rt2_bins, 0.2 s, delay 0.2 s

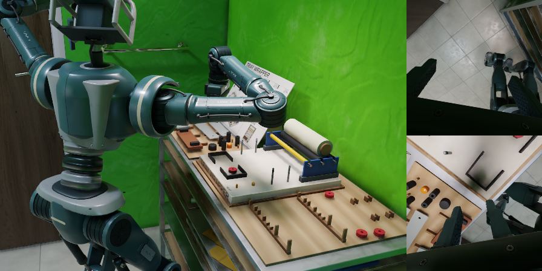R 303 -274 181, 0 0 -100, -98 -22 0, 36. L 356 411 328, 0 0 -100, 0 -100 0, 110. Base. Camera -856 -904 640, 80 47 -37, 52 -86 3

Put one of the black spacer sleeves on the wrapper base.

0 149 133 112 128 128 116 171 128 128 128 128 128 128 0 128 128 128
